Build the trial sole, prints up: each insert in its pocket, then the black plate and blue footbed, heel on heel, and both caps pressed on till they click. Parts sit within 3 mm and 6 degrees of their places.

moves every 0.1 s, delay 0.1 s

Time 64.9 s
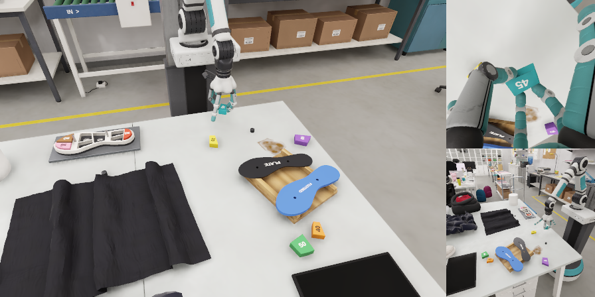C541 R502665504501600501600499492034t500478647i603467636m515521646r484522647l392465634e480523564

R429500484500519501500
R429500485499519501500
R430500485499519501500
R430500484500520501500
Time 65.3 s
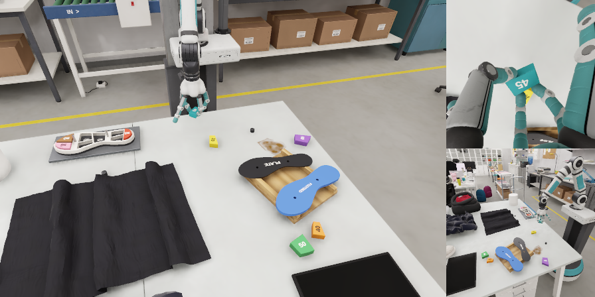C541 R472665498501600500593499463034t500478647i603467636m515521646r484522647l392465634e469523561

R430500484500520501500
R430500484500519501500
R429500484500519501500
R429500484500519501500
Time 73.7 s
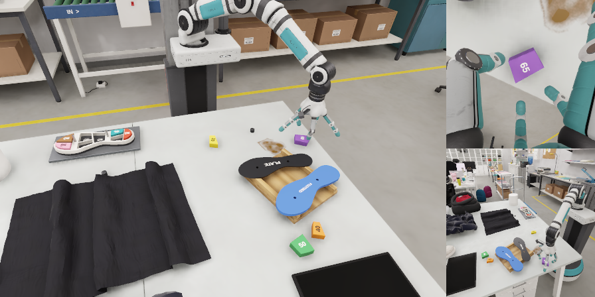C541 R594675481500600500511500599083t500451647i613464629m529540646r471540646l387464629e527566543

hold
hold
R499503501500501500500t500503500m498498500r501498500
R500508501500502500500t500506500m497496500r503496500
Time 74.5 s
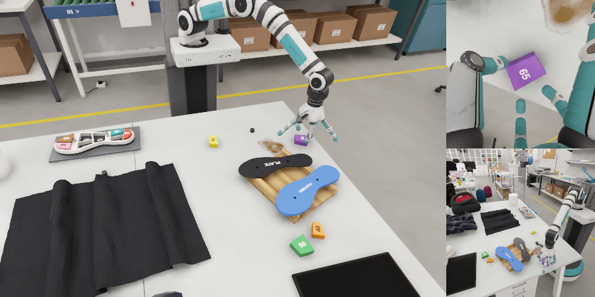C541 R594682481499600500514500599071t500458647i613464629m526536647r474536647l387464629e528570542

R499509501t500506500m497496500r503496500
R499505501t500506500m497496500r503496500
Rt500506500m497496500r503496500
Rt500506500m497496500r503496500
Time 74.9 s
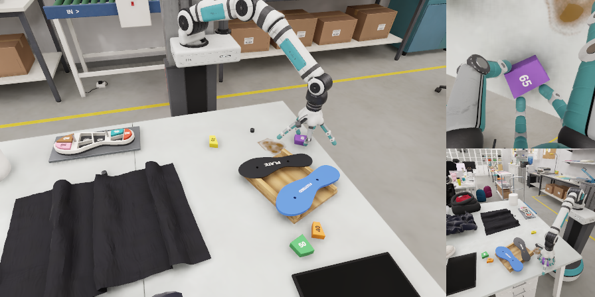C541 R594687482499600500514500599059t500465647i613464629m523531646r478531646l387464629e529573542

Rt500506500m497496500r503496500
Rt500501500m497496500r500499500
R498498500t500503498i499500501m499498499r501498499l501500501
R498493500t500504498i496501504r501497499l503501503
R498485501500501499500t500506498i495501504m499498499r502497499l504501504
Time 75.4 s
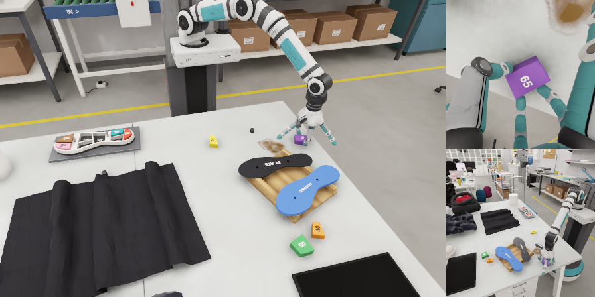C541 R594686481499600500514500599053t500468647i613464629m521529647r479530647l388464629e529573542

R493472501500504499500i494502505l505501504
R484462500500508500500l506502505
R468460500500516500500t500504499i496501503m498497499r502496499l504501503
R453465500500525500500l503501503
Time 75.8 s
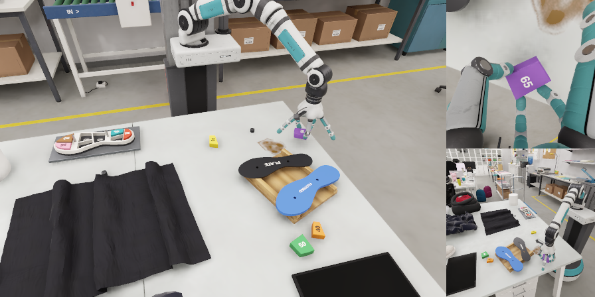C541 R591676481500600500520500598053t500469647i607465634m521529647r479530647l393465634e525564543

R439476499500532500500
R431487499501537501500
R428495499501539501500l498499498
R428498498500539500500
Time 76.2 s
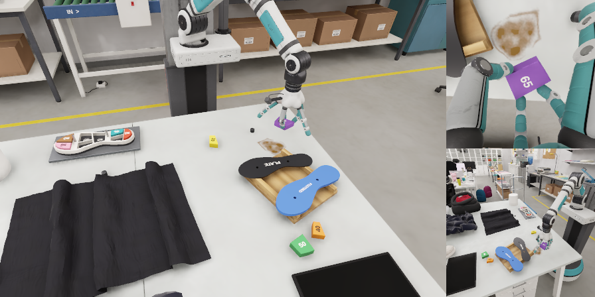C541 R566665481500600500562500579053t500469647i605466636m521529647r479530647l395466636e511546546

R428499499500539500500
R428499499500539501500
R428500499500539501500
R428500499501539501500
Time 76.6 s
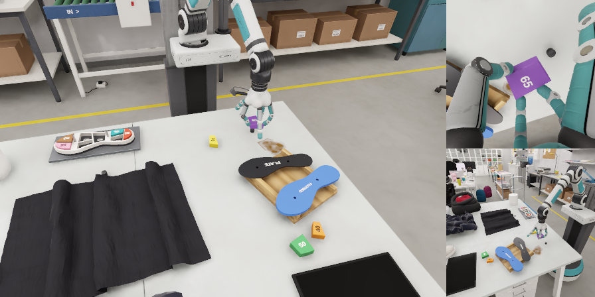C541 R535665480500600500595500530053t500469647i604466636m521529647r479530647l396466636e496536548

R428499499501539500500
R428499498500538500500
R428499499500538501500
R428499499500539501500
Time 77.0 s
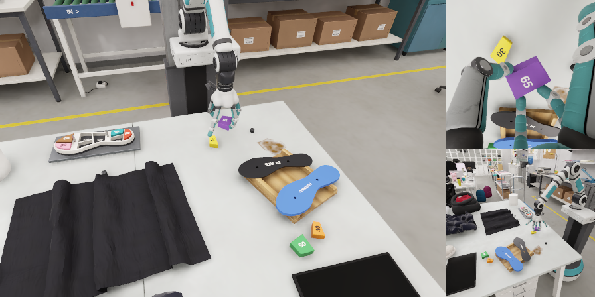C541 R503665479501600500596499471053t500469647i604466636m521529647r479530647l396466637e482531549

R428499498500539501500
R428499498500539501500
R428499499500539501500
R428499499500538501500
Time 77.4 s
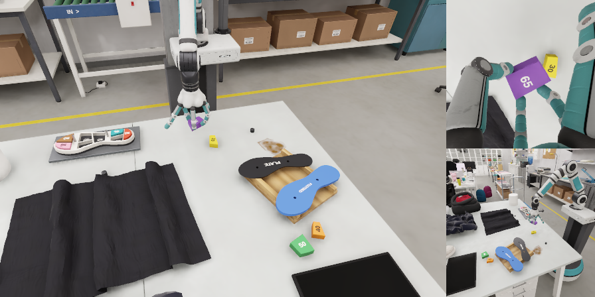C541 R472665478501600500563500422053t500469647i604466636m521529647r479530647l396466637e469529550

R428499498500538501500
R429499498500539501500
R429499498500539501500
R429500499500539501500
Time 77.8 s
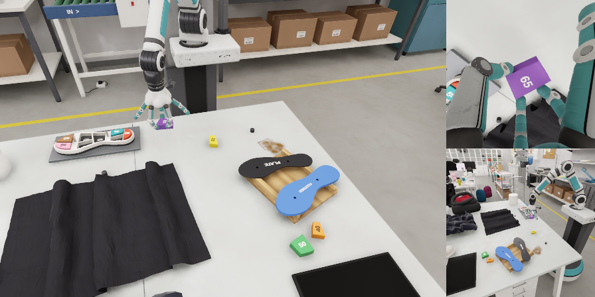C541 R441665477501600500508500400053t500469647i604466636m521529647r479530647l396466637e456531549

R429500499500539500500
R429499499500538500500
R429499499500538501500
R430499499500538501500
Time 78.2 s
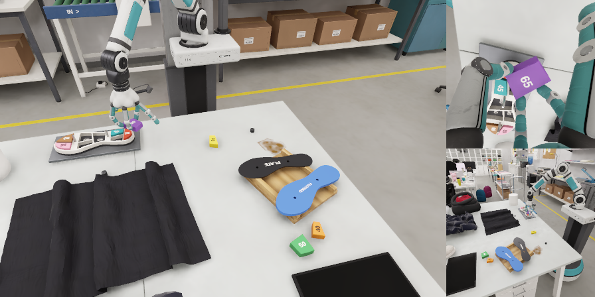C541 R409665477501600500451501413053t500469647i604466636m521529647r479530647l396466637e443536546

R437499499500535501500
R448499500500529501500
R464499500500520501500
R479498500500512501500
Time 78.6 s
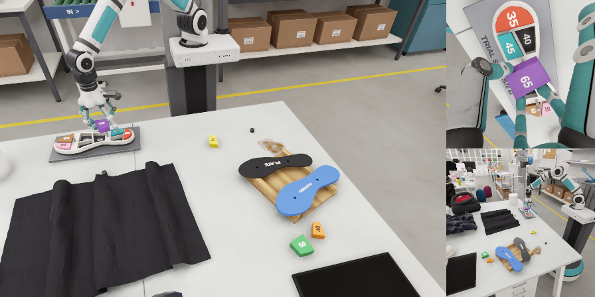C541 R381665476501600500414501449053t500469647i604466636m521529647r479530647l396466637e430544544

R492498501
hold
R501499501
hold
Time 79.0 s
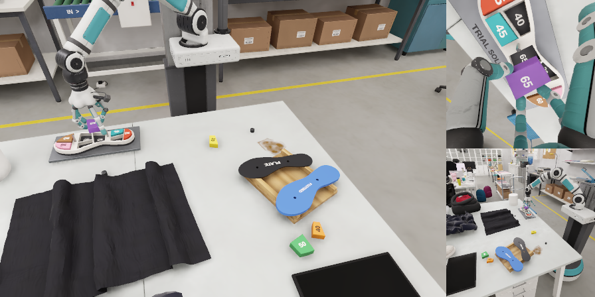C541 R376665476500600500409500459053t500469647i604466636m521529647r479530647l396466637e427547544

R501500501
R502505502500501500500
R503510502
R503517502
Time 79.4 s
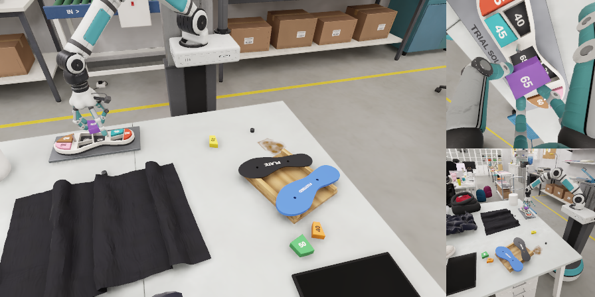C541 R376667476500600500409500460053t500469647i604466636m521529647r479530647l396466637e427547544

R503521501
R502519501m499497499r501496499
R501514501
R501508502
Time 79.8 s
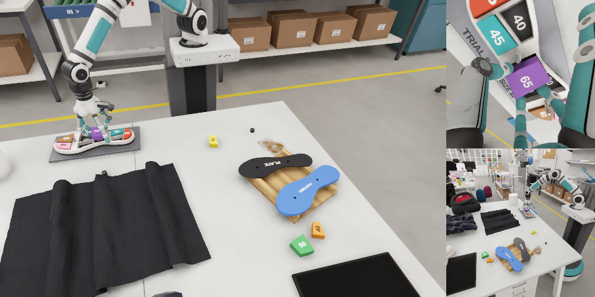C541 R377675476500600501409501460053t500469647i604466636m521529647r479529647l396466637e425551541

R501505502
R500504501
R500505501
R501504501
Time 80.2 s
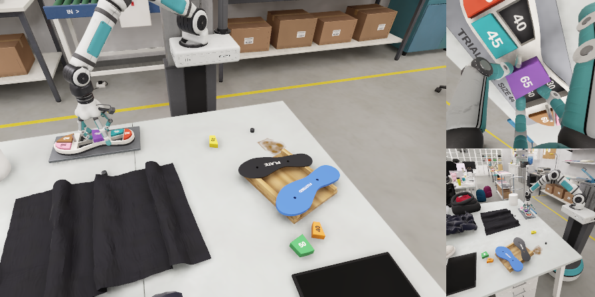C541 R376679476500600500409500460053t500469647i604466636m521529646r479529647l396466636e425553540

R501502501
hold
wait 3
R502499502
R503500502
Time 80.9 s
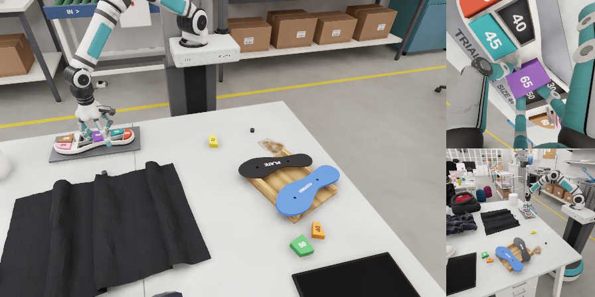C541 R377680476500600500409500460053t500469647i604466636m521529646r479529647l395466636e424553540

hold
hold
R501500502499501500500r502497499
Rt500502500m500499500r501499500l499500499
R501500501500501500500t500499500m500501500r499500500l499500500
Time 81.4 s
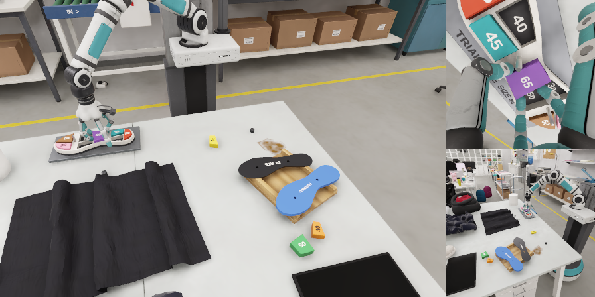C541 R377680476500600500408500460053t500469647i604466636m521529646r479530647l395466636e424553540

R501500501r499500500
Rt500498500m501501500r499501500
R501499501r499501500l499500500
R501493501t500497500m502502500r498502500
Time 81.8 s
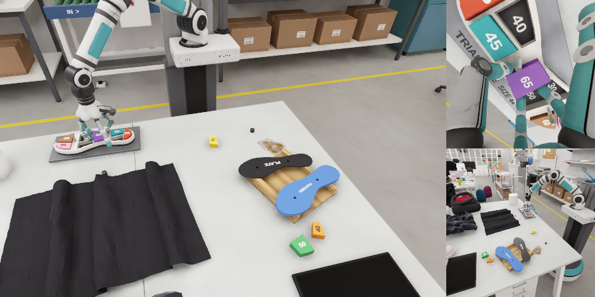C541 R377680476500600500408500461055t500468647i604466636m521531647r479531647l396466636e424553540

R503486501t500493500i502499499m503504500r496504500l499499499
R512477501500501500500t500493500i505498496m503503500l496499497
R523473502500502500500i506498495m501501500r498501500
R539479502500503500500i505499496m500499500r501499500l493498494
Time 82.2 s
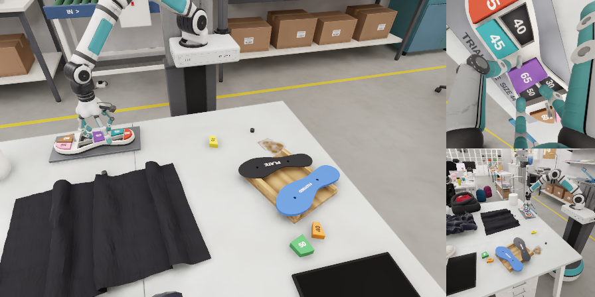C541 R379675476500600500408500461064t500462647i607465634m524534647r476534647l396466637e427549541

R553489502500505500500m499498500r502498500l494498494
R562495502500505500500t500501499r502498500l496499497
R566498502500505500500i502499498l496499496
R568499503500506500500
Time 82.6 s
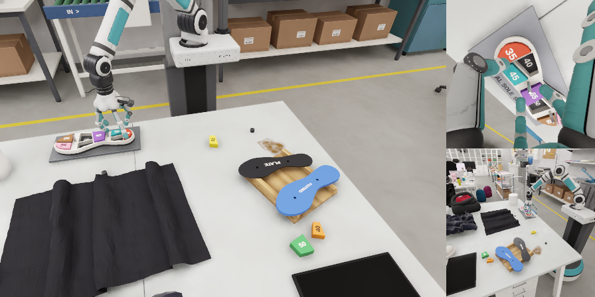C541 R400669477500600500406500467064t500460647i611464631m523532647r477533647l390465632e438540544

R568499503500506499500l498499498
R567499502500505499500i501500499
R567499502500505499500
R567499502500505499500
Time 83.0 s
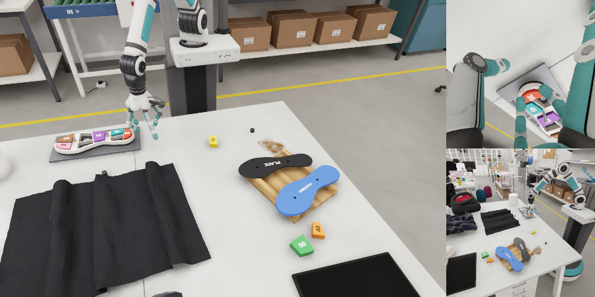C541 R430669477499600500403499476062t500461646i612463630m523532647r477532647l387463629e452534546

R567499502500506499500
R567499502500506499500
R567499502500505499500
R566499502500505499500
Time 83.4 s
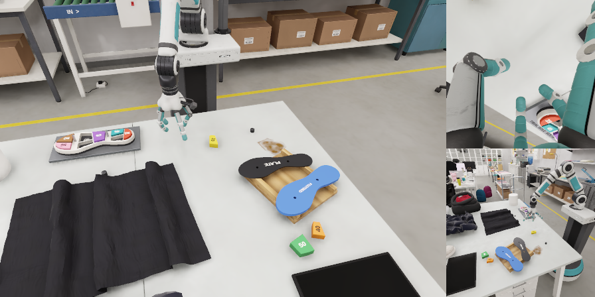C541 R460669478500600500401500484062t500461646i613463629m523532647r477532647l387463629e465531547

R563501502500505499500
R554506502500505499500
R541512502500504499500
R525514501
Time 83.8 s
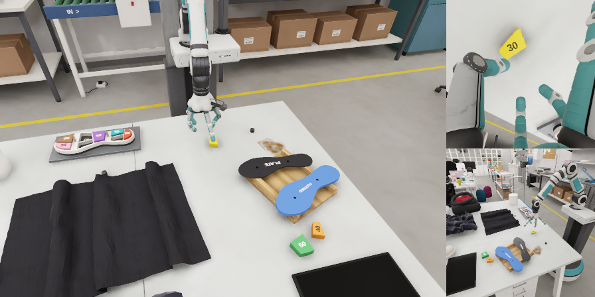C541 R487670478500600500400500492062t500461646i613463629m523532647r477532647l387463629e476532546

R512512500
R503507501
hold
hold
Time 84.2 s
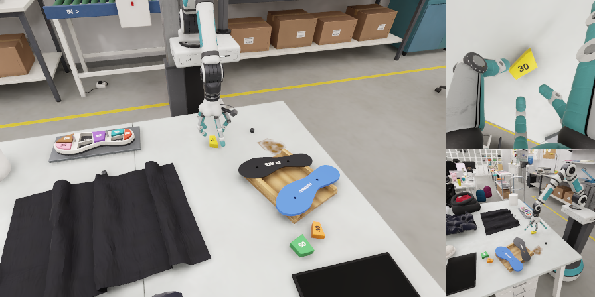C541 R495675478500600500400500493062t500461646i613463629m523532647r477532647l387463629e480535543

hold
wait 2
R498500500
hold
R498499500
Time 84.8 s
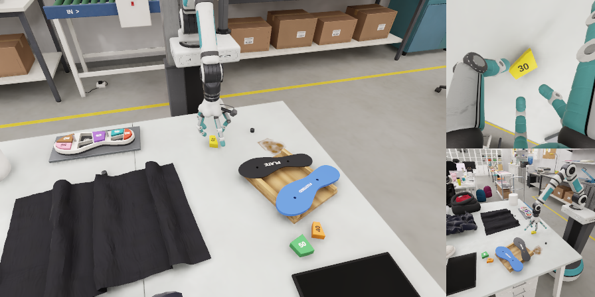C541 R495675478500600500400500493062t500461646i613463629m523532647r477532647l387463629e480535543

hold
hold
hold
R499504501500501500500t500503500m498497500r502497500
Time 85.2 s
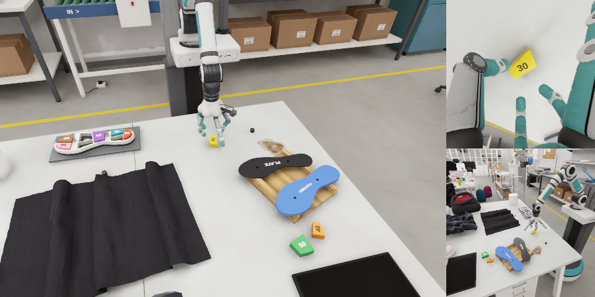C541 R494675478500600500400500493062t500461646i613463629m523532647r477532647l387463629e480535543

R499509501500502500500t500504500m497496500r503496500
R500514500t500504500m497496500r503496500
R500517500499501500500t500504500m497496500r503496500
R499518501t500504500m497496500r503496500
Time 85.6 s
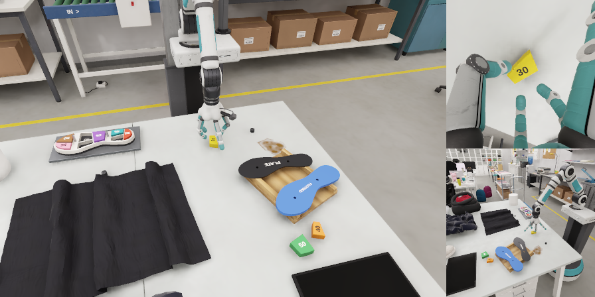C541 R495680478500600500400500495054t500465646i613463629m521528647r480528647l387463629e480537541

R499515501t500504500m497496500r503496500
R499510501t500504500m497496500r503496500
R499504501t500504500m497496500r503496500
R499501501t500504500m497496500r503495500
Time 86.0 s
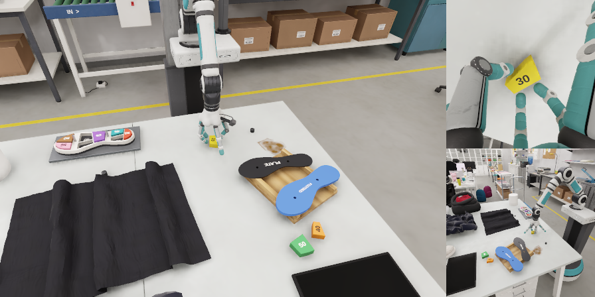C541 R494686478500600500400500496043t500470646i613463629m517524647r483524647l387463629e481541537

Rt500504501m497496500r503495500
Rt500504501m497496500r503495500
Rt500505500m497496500r503495500
Rt500506500m497495500r503495500
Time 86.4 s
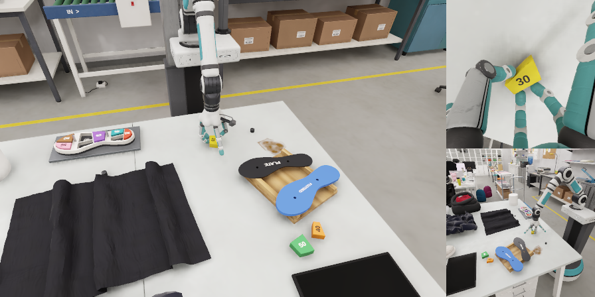C541 R494686478500600500400500496032t500475647i613463629m514520647r486519647l387463629e481541537

R499498501t500501499m497495499r501499499
R499493501t500504498i499500501m498497498r502497498
R498484500500501500500i496501504l502501502
R492471500500502500500i495501504m499499499l503501503
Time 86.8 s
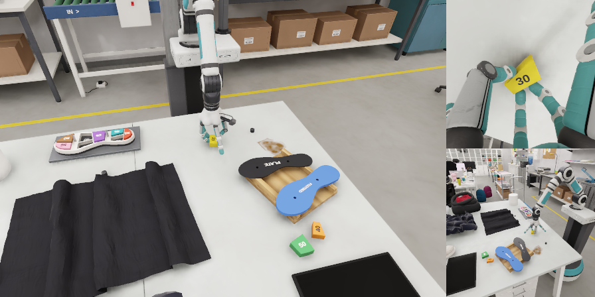C541 R494685478500600500400500496029t500475647i613463629m513518647r487518647l387463629e481540538

R483462499500504500500i496501503l504501504
R467461497500509500500i498501502m499498499
R451467495501513500500i496502503
R437479493501516500500
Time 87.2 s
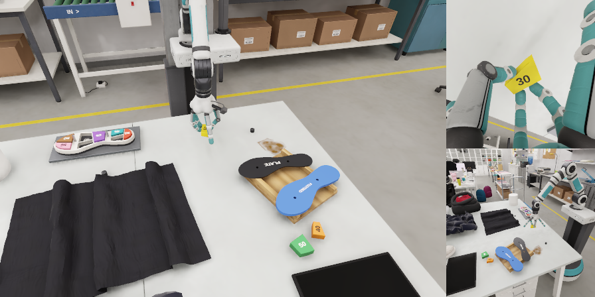C541 R484669477500600499400500506030t500476647i609465633m513518647r487518647l391464633e476533546

R430489492500519500500i498501502
R427496492500520500500i498500501l501501501
R426499493500520501500
R426500493500520501500i499500500
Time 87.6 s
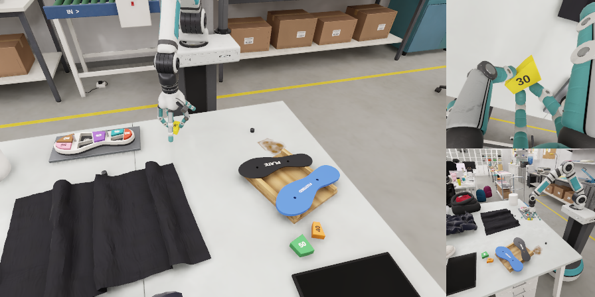C541 R454665474501600500406501534029t500476647i605466636m513518647r487518647l392465633e463531547

R427500493500519501500i499500500l501500501
R427499492500519501500
R427499492500520501500
R427500493500520501500
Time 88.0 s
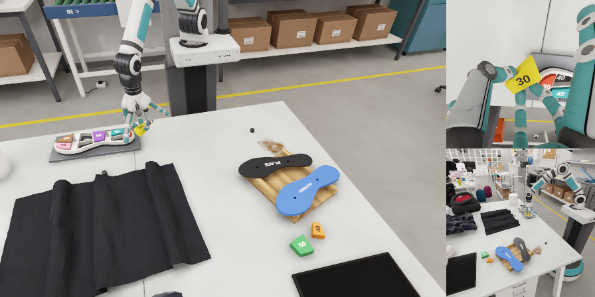C541 R421665470501600500420501560029t500476647i603466637m513518647r487518647l392465634e450536544

R427500493500519501500
R428500492500519501500
R430499493500519501500
R437499494499517501500
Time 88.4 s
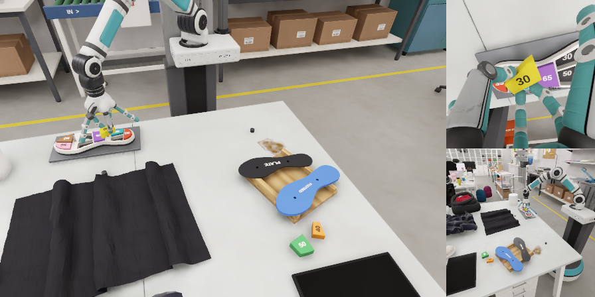C541 R389665466501600501441500581029t500476647i603466637m513518647r487518647l393465634e435545540

R447499495499514501500
R464499496500510501500
R480499498500506501500
R493499500
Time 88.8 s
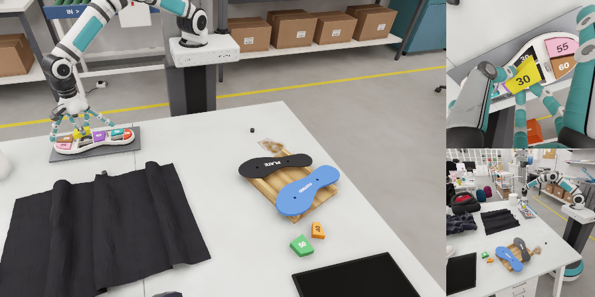C541 R369665464501600500458500591029t500476647i603466637m513518647r487518647l393465634e423557538

R499498501
hold
Ri501500500m500497499r500497499
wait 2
R502498501
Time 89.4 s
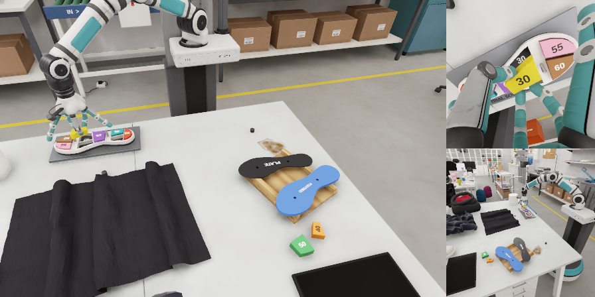C541 R368665464500600500459500591030t500476647i604466636m513518647r487517647l393465634e423558537

R503498501
hold
hold
R500500501
R501504502
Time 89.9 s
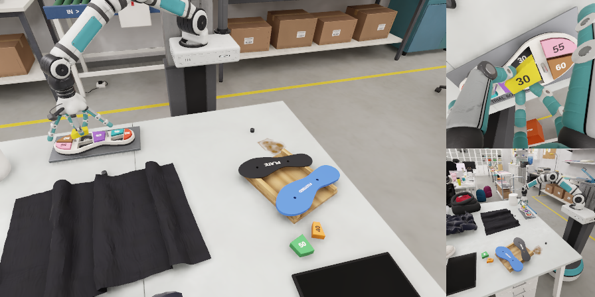C541 R368665464500600500459500591030t500476647i604466637m513518647r487517647l393465634e423557537

R502510503
R502518503
R502523503500499500500
R501521502
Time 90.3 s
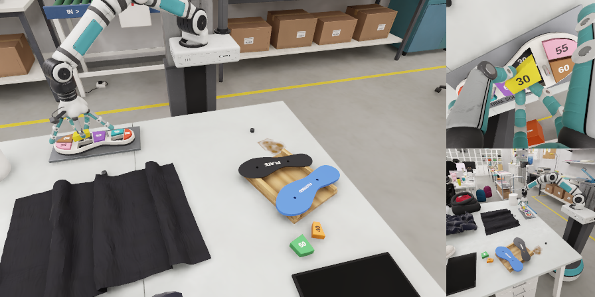C541 R369670464500600500459500591030t500476647i604466637m513518647r487517647l393465634e422559537

R501514502
R501508502
R501505501
R501504501
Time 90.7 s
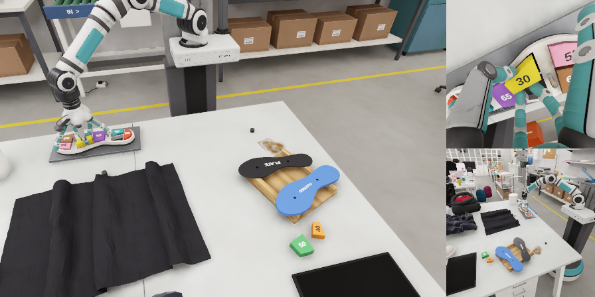C541 R369677465500600500458500591029t500476647i604466637m513518647r487517647l393465634e421562535

R501505501
R501505502
R502505502
R502503502m498497498r499499500
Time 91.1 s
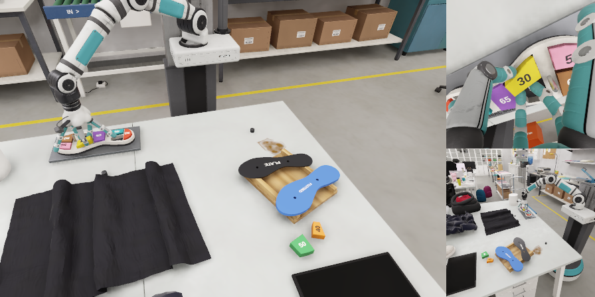C541 R368679465500600500458500591029t500476647i604466637m514518647r488517646l393465634e421563535

hold
hold
R502497502
R502492502
R501487502
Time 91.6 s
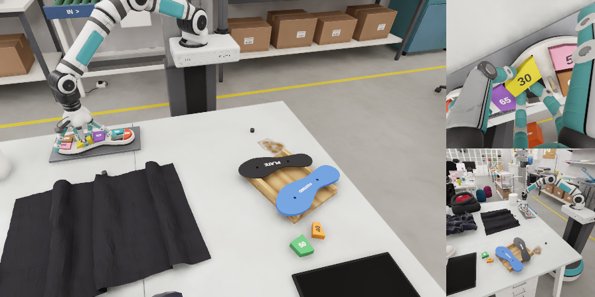C541 R368679465500600500458500591029t500476647i604466637m514518647r488518646l393465634e421563535

R501483501
R500485501
R501490501
R501494501
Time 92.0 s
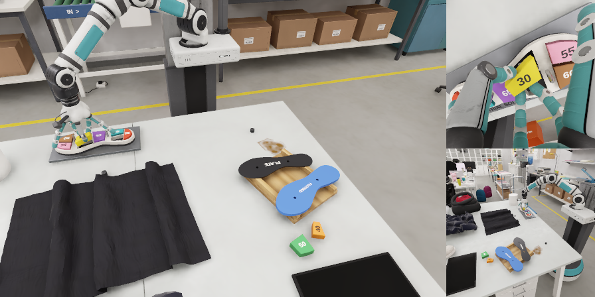C541 R369673465500600500458500591030t500476647i604466637m513518646r487518647l393465634e422560536

R501497501
hold
hold
R501499496
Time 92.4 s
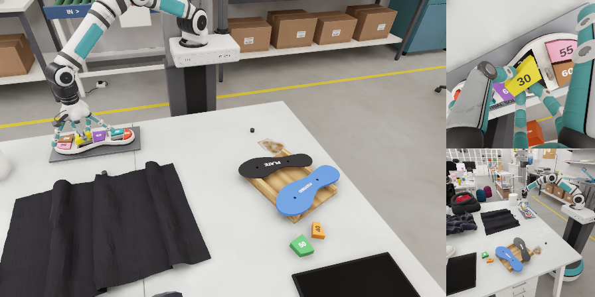C541 R369672465500600500458500591030t500476647i604466637m513518646r487518647l393465634e422560536

R501500491
R502503487
R502506487
R502506492
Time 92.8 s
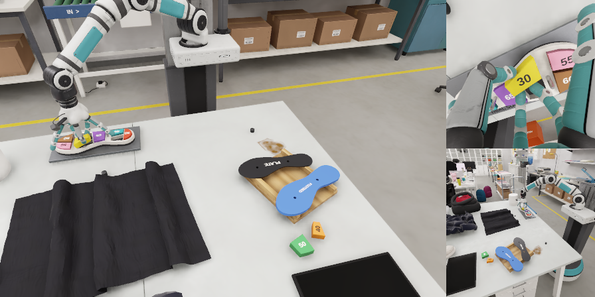C541 R369673460500600500458500591030t500476647i604466637m513518646r487518647l393465634e422563534

R501505497
R501504499
R502504501
R503504502
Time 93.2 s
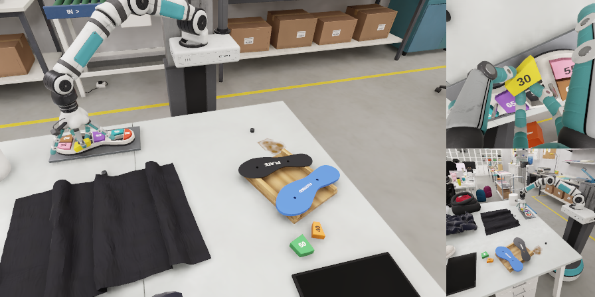C541 R369676458500600500458500591030t500476647i604466637m513518646r487518647l393465634e422567532

R503504502r501497499
R502503501
R502502501
hold
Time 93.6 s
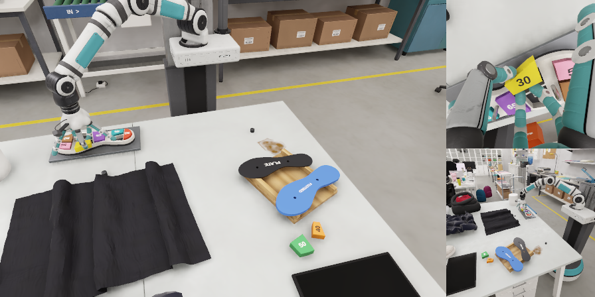C541 R370678458500600500458500591029t500476647i604466637m513518646r487517647l393465634e422567532

hold
R501497502
R501493503
R499489506
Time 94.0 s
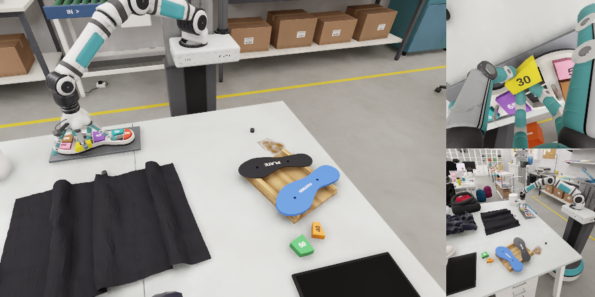C541 R370677458500600500458500591029t500476647i604466637m513518646r487517647l393465634e422566532

R498488510
R497490512
R497494513
R498496510
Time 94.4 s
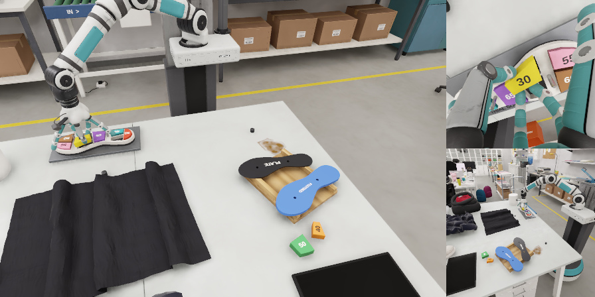C541 R369673462500600500458500591029t500476647i604466637m513518646r487517647l393465634e422562534

R499498506
hold
Rt500505498m500497500
hold
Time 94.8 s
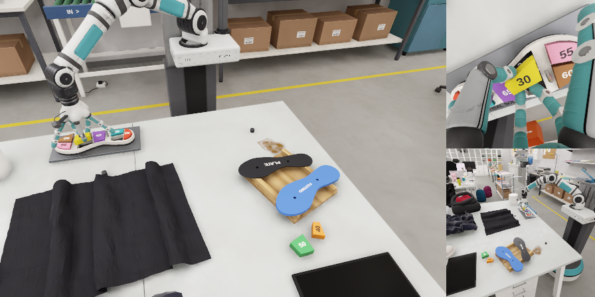C541 R369673464500600500458500591029t500476647i604466637m513518646r487517647l393465634e422561536

hold
R501500501500499500500
R500503501500498500500
R500505502500498500500
